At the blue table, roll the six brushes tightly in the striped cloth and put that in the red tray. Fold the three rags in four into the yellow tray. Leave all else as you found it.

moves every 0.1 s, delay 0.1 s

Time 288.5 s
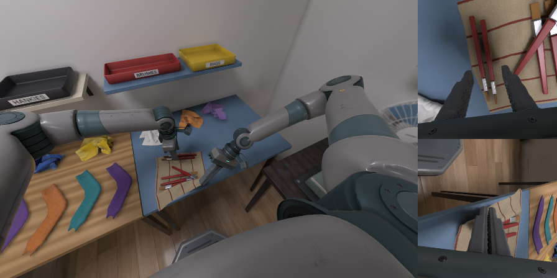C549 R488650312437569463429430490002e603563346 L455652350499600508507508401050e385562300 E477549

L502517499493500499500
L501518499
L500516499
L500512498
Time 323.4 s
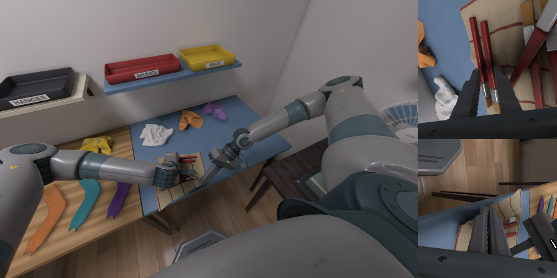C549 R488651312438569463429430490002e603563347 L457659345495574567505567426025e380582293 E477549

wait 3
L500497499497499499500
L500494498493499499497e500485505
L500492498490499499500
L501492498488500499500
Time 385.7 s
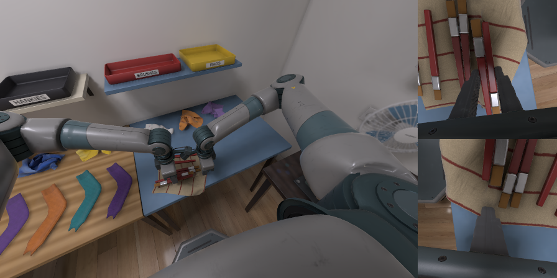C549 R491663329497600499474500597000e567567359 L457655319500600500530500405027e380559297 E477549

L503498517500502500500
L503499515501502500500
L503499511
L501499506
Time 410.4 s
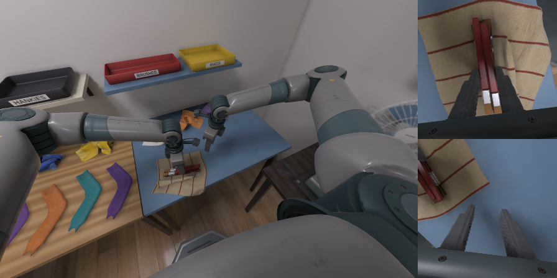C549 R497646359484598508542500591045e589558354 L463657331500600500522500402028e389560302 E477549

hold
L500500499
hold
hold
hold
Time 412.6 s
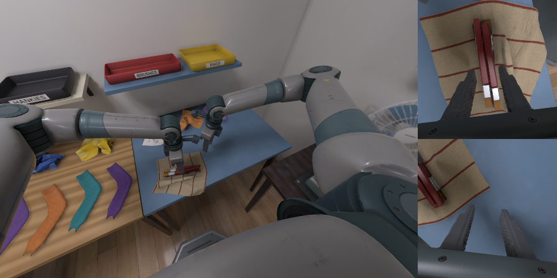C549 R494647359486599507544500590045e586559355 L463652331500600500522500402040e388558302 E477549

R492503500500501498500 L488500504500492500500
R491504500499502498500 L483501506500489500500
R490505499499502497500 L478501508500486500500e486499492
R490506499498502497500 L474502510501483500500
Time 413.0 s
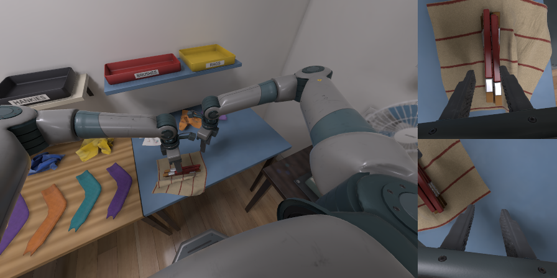C549 R491649360488599506545500589045e581559356 L459652333500600500532500405043e386558301 E477549

R490506499498501496500 L470502512501481500500
R490506500498501496500 L468502513500479500500
R490506500499501496500 L467502513500478500500
R490506499499502497500 L466503513500478500503
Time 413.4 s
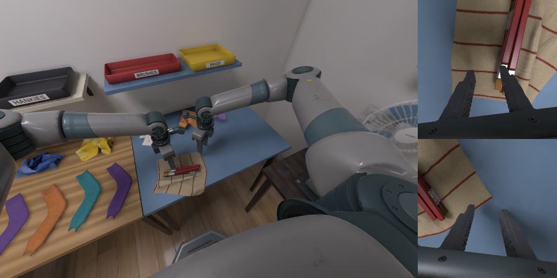C549 R488651360493600503547500589045e574560358 L448653338500600500554500416043e380558297 E477549

R490506499499502497500 L467503513501479500500
R491505500499501497500 L468502513501479500500
R492505500499501497500 L471501512500481500500
R493504500499501497500 L474501511500483500500e491500493
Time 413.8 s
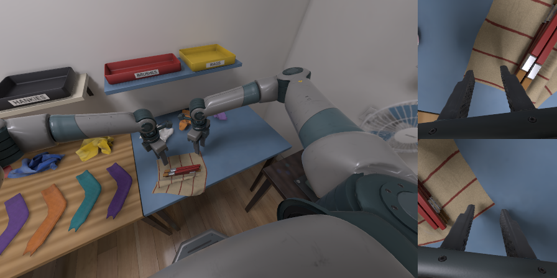C549 R485654360497600502548500588045e568562359 L437654343500600500575500433046e374559293 E477549

R494503499499501498500 L479501508500486500500
R496502499 L484501506501489500500
R497500499499500499500 L490500503
R499500499
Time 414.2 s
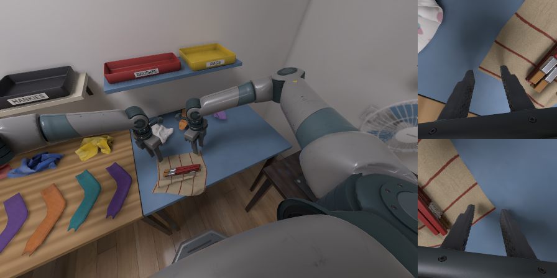C549 R483654360500600500549500587045e564562360 L429654346500600500585500447046e371558290 E477549

R500499499500500500500
L500499499
hold
R500499499
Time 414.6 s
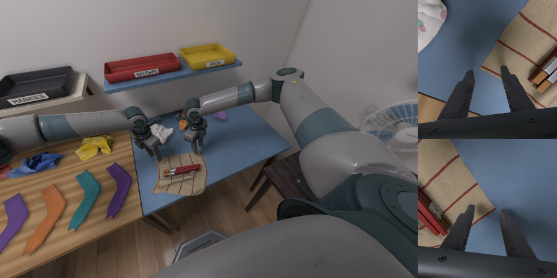C549 R482654360500600500549500587045e563562360 L429654346500600500585500448046e371559290 E477549

hold
R499500499500502500500 L500499499500498500500
R499500499500505500500 L501500500500494500500
R499500500500509500500e497500500 L501500501500490500500
R499500500500512500500 L502500501500487500500
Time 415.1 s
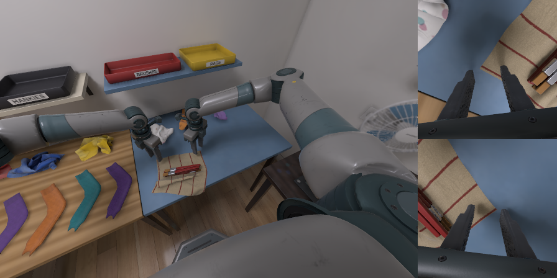C549 R482654360500600500552500585045e563563360 L429654346500600500587500452046e371559290 E477549

R498500501500514500500 L502500502500484500497
R498501500500516500500 L502501501500482500500
R498500501501517500497 L501500502500481500500
R498500501501518500500 L501500502500480500500
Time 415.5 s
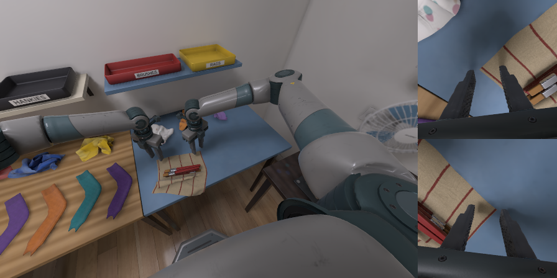C549 R482656361500600500567500574043e563564360 L429656347500600500595500470043e372560291 E477549

R497500501500518500500 L502500502500480500500
R497500500500519500500 L502501502500479500500
R497500500500518500500e496502500 L502501502500480500497
R498501500500518500500 L502501502500480500500
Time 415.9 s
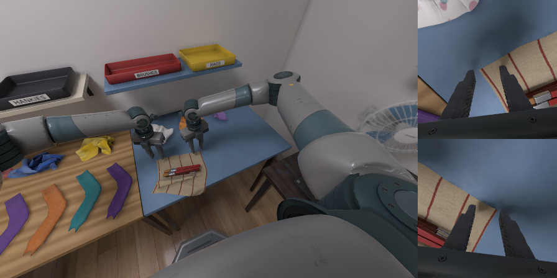C549 R481656361500600500582500557042e562565360 L430656348500600500600500496043e372562291 E477549

R498501501500517500497 L502501502500481500500
R498502500500516500500 L502501501500482500500
R498502500501514500500 L502501501500485500500e504501503
R498502500501512500500 L501501501501487500500
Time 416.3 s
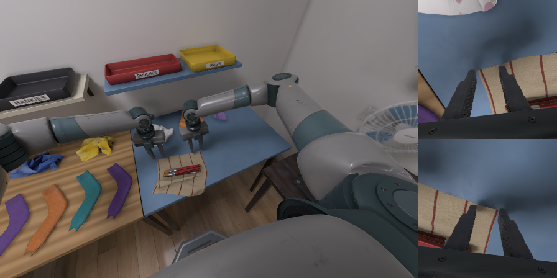C549 R480658362500600500593500538039e561567360 L431657349500600500598500519040e374563292 E477549

R498501500500509500500 L501502501501490500497
R499501500500506500500 L501502500500493500497
R499502499500504500500 L501503499500496500500
R500505499 L500505499
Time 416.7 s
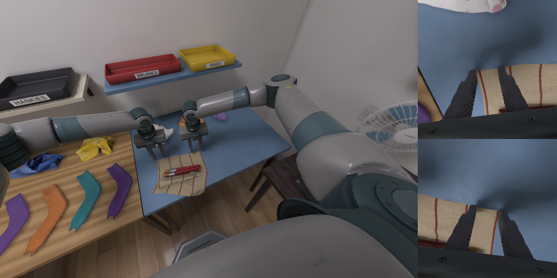C549 R479658362500600500596500528039e560568360 L431658350500600500595500531037e374563292 E477549

R500507499 L500507499
R500509499 L499509499
R500509499 L500509499
R500508499 L500508499
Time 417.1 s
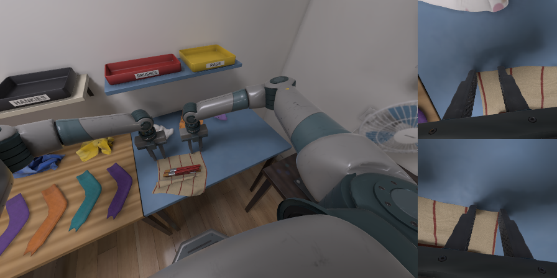C549 R479661362500600500596500526039e560569359 L431661350500600500595500532037e375565292 E477549

R500505499 L500505499
hold
R501500499500500500497
Re498497501
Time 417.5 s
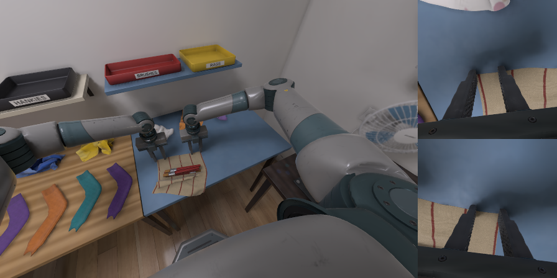C549 R479663362500600500596500527039e560571359 L431663350500600500595500532037e375567293 E477549

hold
hold
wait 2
L501499500
R500500499500500500503 L502499500
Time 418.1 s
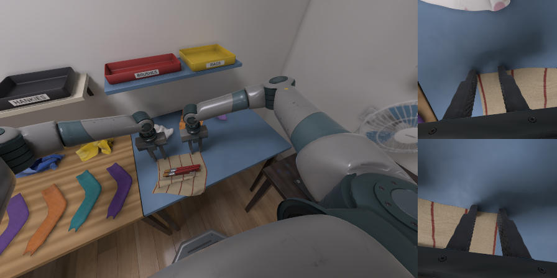C549 R479663362500600500596500527036e560569360 L431663350500600500595500532037e375566292 E477549

hold
hold
R500500499501500500497
hold
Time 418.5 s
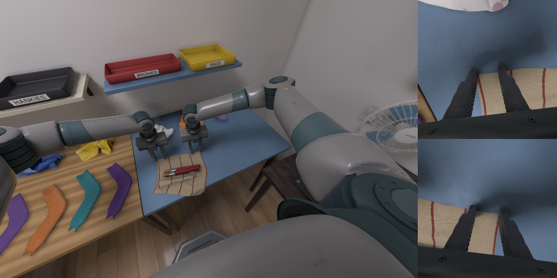C549 R479663362500600500596500527039e560569360 L431663350500600500595500532037e375566293 E477549

hold
hold
hold
R500500499500500500497 L501500500500500500497
R499500499500500500504 L502500500500500500494
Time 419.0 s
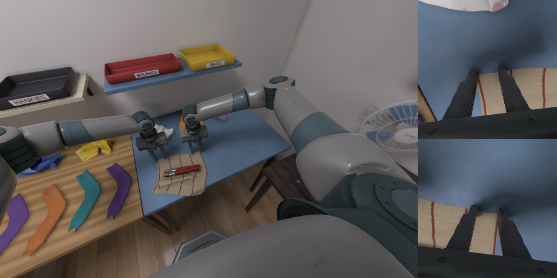C549 R479663362500600500596500527036e560569360 L431663350500600500595500532037e375566293 E477549

hold
R498500498500500500497 L503499499500500500496
R498500498
R497500498500500500497 L503499500500500500497
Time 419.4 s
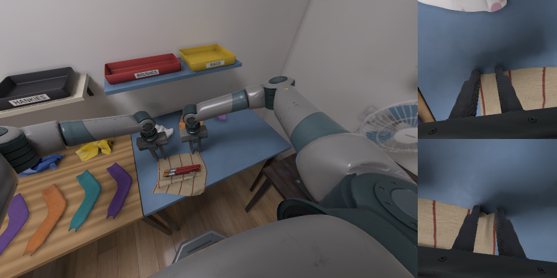C549 R479663362500600500596500526027e559569360 L432663350500600500595500532027e376567293 E477549

hold
R497500498500500500496 L502500500500500500496
L502500500
R497500498500500500497 L502499500500500500497
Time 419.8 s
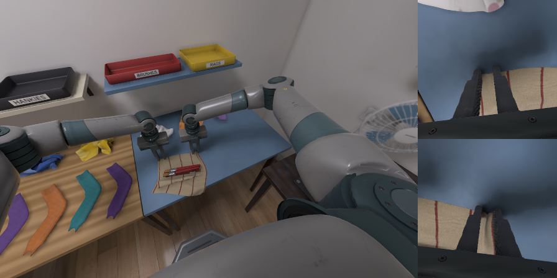C549 R478663362500600500596500526020e559570360 L433663351500600500595500532020e376567294 E477549

L502499500
R497500498500500500496 L502499500500500500496
R497500498 L502500500
R497500498500499500494 L502500500501500500493
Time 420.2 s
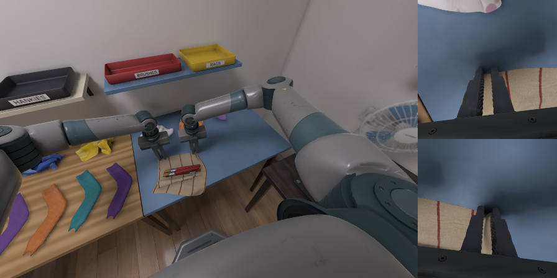C549 R477663362500600500596500526013e558570360 L434663351500600500595500531013e377567294 E477549

R497500498500499500494 L502499499501500500493
R498500498500500500495 L502499499500500500495
hold
R499500499
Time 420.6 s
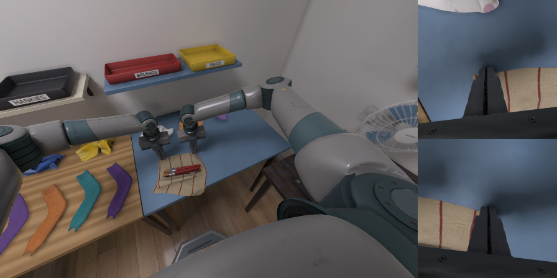C549 R476663361500600500596500527002e557570360 L434663351500600500595500531000e377567294 E477549

hold
hold
hold
L500496499500500500510
L500493499500500500524
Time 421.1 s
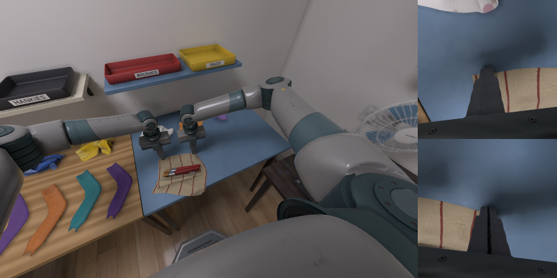C549 R476663361500600500596500527002e557570360 L435663351500600500595500531000e378567295 E477549

L500493500
L501495500501499500515
L502498500
L502499500500500500507
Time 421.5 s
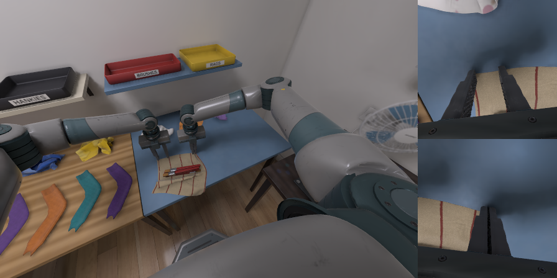C549 R476663361500600500596500527002e557570360 L435661351500600500595500532039e377566295 E477549

L502499500
Le504499503
L501501499
L500503499
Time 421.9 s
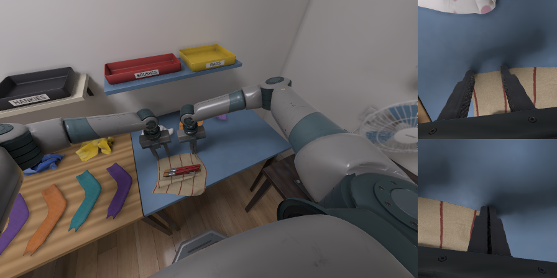C549 R476663361500600500596500527002e557570360 L435661352500600500595500532046e378566295 E477549

L500504499
L500504499
L500503499
hold
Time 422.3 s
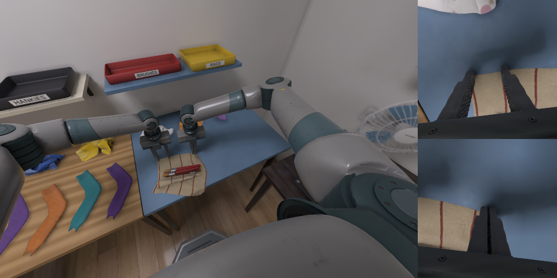C549 R476663361500600500596500527002e557570360 L435663352500600500595500532046e378567295 E477549

hold
L500500499500500500496
hold
L501500499
hold
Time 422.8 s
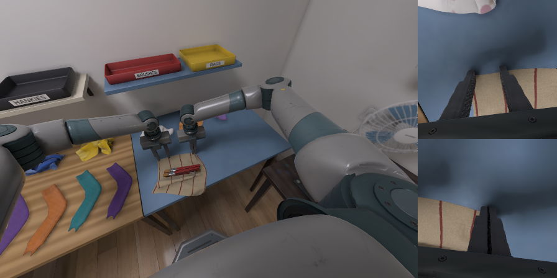C549 R476663361500600500596500527002e557570360 L435663352500600500595500532042e378567295 E477549

L501500499501500500497
hold
L500500499500500500500
hold
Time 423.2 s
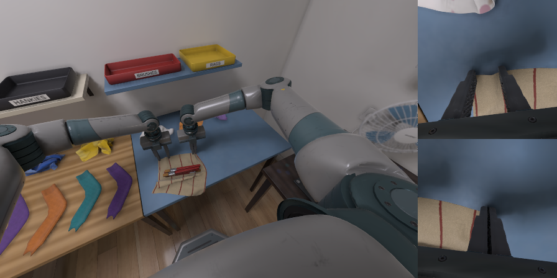C549 R476663361500600500596500527002e557570360 L436663352500600500595500532039e378567295 E477549

hold
hold
L500500499500500500497
L501500499
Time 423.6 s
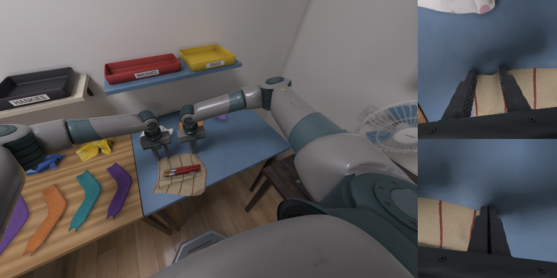C549 R476663361500600500596500527002e557570360 L436663352500600500595500532038e379567295 E477549

hold
hold
L500500499500500500497
hold
L501500499500500500497
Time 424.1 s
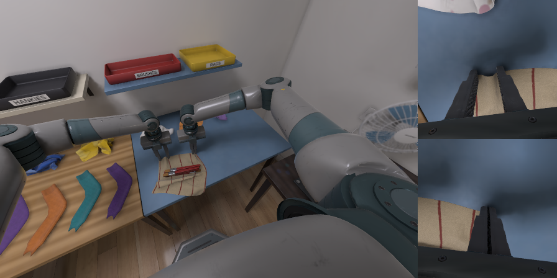C549 R476663361500600500596500527002e557570360 L436663352500600500595500532033e379567295 E477549

hold
L501500500501500500497
hold
hold
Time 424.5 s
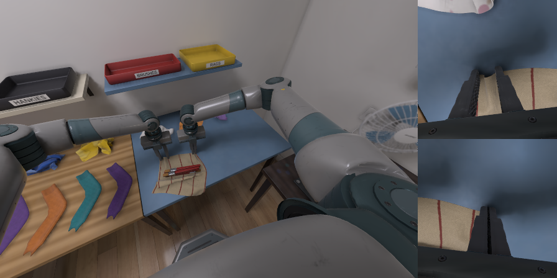C549 R476663361500600500596500527002e557570360 L436663352500600500595500532028e379567295 E477549

L500500499500500500500
L501500499500500500497
hold
hold
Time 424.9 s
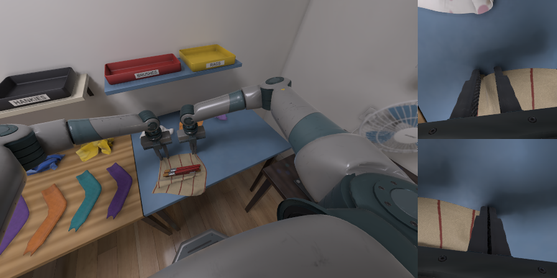C549 R476663361500600500596500527002e557570360 L436663352500600500595500532025e379567296 E477549

hold
L500500499500500500497
L501500499
hold
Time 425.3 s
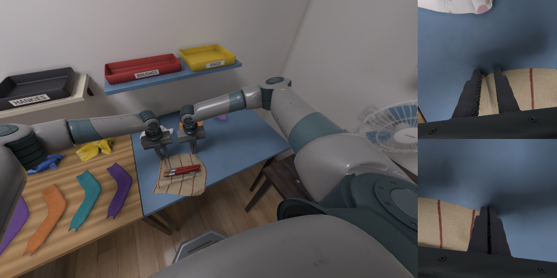C549 R476663361500600500596500527002e557570360 L437663352500600500595500532022e379567296 E477549

hold
L500500499500500500497
hold
L500500500
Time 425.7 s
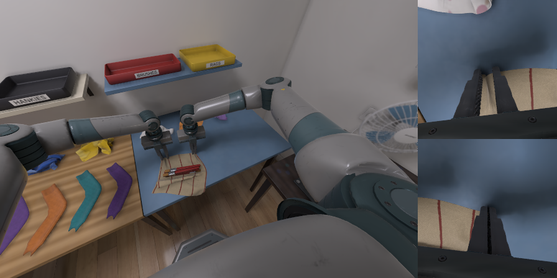C549 R476663361500600500596500527002e557570360 L437663352500600500595500532019e379567296 E477549

hold
L501500499500500500497
L501500499
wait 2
L500500499500500500497
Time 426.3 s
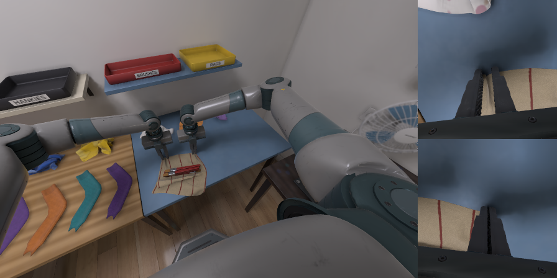C549 R476663361500600500596500527002e557570360 L437663352500600500595500532016e380567296 E477549

hold
hold
hold
L500500500501500500493
L501500500501500500493
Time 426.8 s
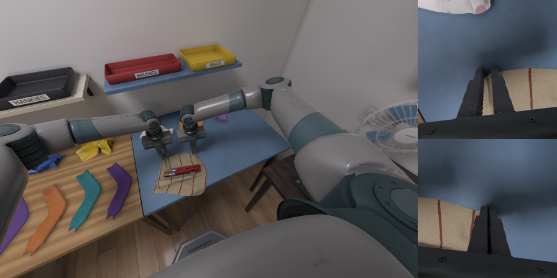C549 R476663361500600500596500527002e557570360 L437663352500600500595500532013e380567296 E477549

L501500499500500500495
hold
L500500499
hold
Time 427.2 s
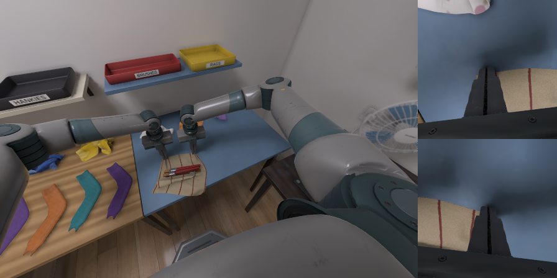C549 R476663361500600500596500527002e557570360 L437663352500600500595500532002e380567296 E477549

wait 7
R499500500 L499500500
R498500501 L498500501
R497500503500499501500 L497499501501499499500
R495500504 L496499502
R495500505500499501500 L495499502501499499500
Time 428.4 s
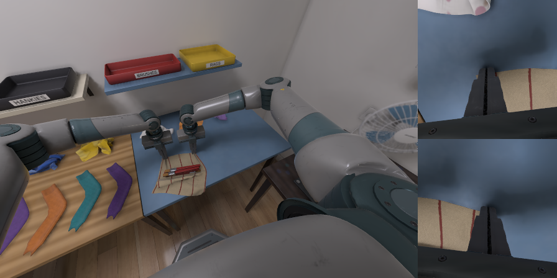C549 R476663362500600499596501527002e556570360 L437663353500600500595500532002e380567296 E477549

R494499505500498501500 L495499503501499499500
R493499506 L494499504
R492499506500498502500 L493499504501498498500
R492499506 L493498504
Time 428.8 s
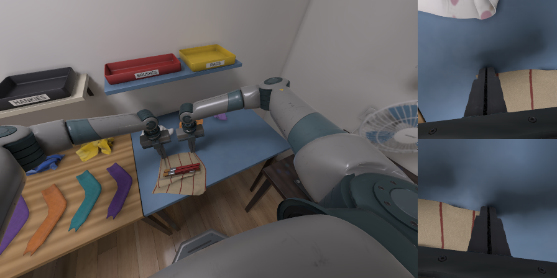C549 R474663364498600499596502529002e555570360 L435663354502600501594498533002e378568295 E477549

R492499507500498502500 L492498504501498498500
R491499508500498502500 L493498505
R490498508500498502500 L492498505501498498500
R490498509499498502500 L492498505501498498500
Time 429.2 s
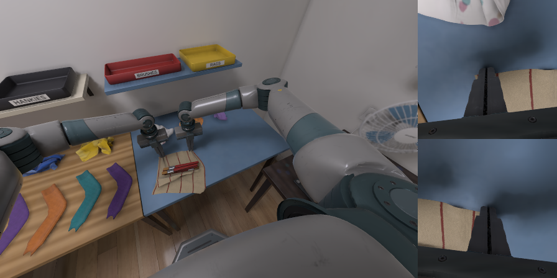C549 R471663367496600499595504531002e554571360 L432663356504600502593496535002e377568294 E477549

R491498508499498502500 L492498505501498498500
R491499508499498502500 L492498504501499498500e498499499
R491499508500498502500 L492498504501499498500
R491499508500498502500 L492498505501498498500
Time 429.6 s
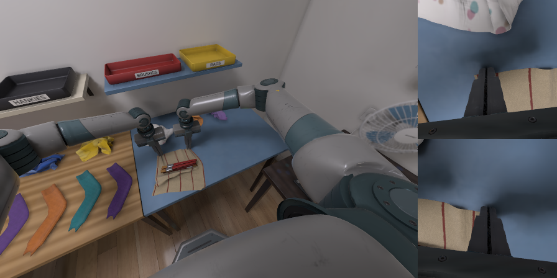C549 R467662370494600497594507533002e552571359 L430662358506600503593493537002e375568292 E477549

R491498507500498502500 L492499505501498498500
R492498507500498502500 L493499504
R493498507500498502500 L493498503501499499500
R494499506500499502500 L494498503501498499500
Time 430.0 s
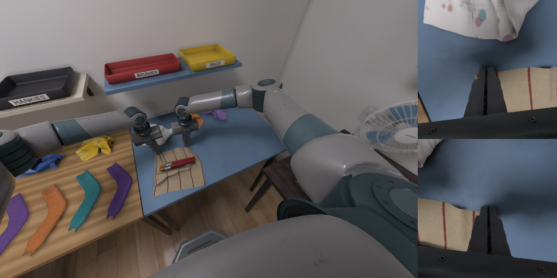C549 R464662373492600497593509536002e550572359 L427662360509600504592491539002e374568291 E477549

R494499505500499502500 L495498503
R494499505 L495499503501499499500
R495499504499499501500 L496498503501499499500
R496499503499499501500 L496498502
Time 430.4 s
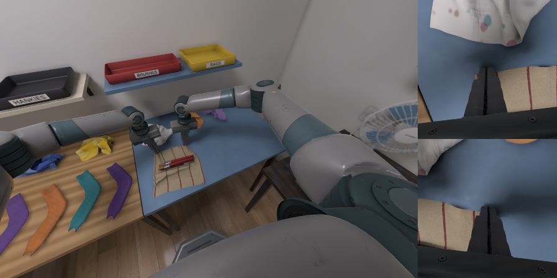C549 R462662376490599496592511537002e548573359 L425662361510599505591489540002e373568290 E477549

R497499502 L498498501500499499500
R498498501 L499499500
hold
hold
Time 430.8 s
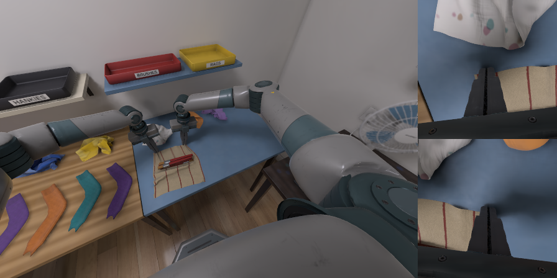C549 R460662377489599495592512538002e547573359 L424662362511599505590488541002e372569290 E477549

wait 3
L500499499
R501499500
hold
R501499499
hold
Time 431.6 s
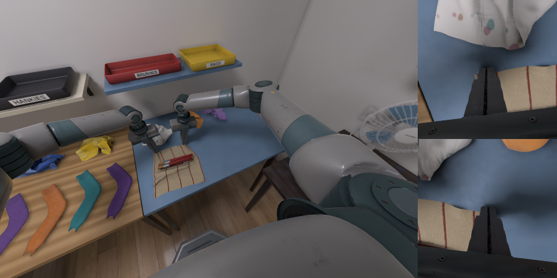C549 R461662377489599495592512538002e547573359 L424662362511599505590488541002e372569290 E477549

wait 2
R501496498502500501500 L501496498502501500500
R502493497503500502500e506495501 L502493497503502501500
R502489496504501503500e508491502 L503490496505503501500
R503488495505501503500e511493501 L503488495505504501500
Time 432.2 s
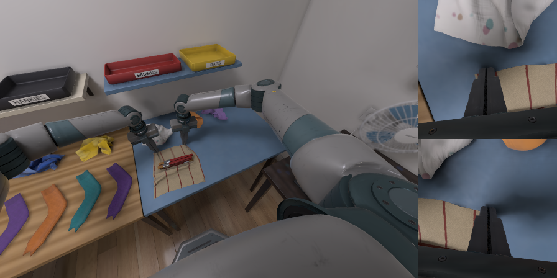C549 R461660377487599498592513538002e549572359 L424660361510599507591488540002e371568289 E477549

R503487494505501503500e511494501 L503487494506503501500
R503486493505500503500 L503487493506502501500
R504486493505500503500 L504487493506501502500
R504486492506500503500 L504486492506501502500
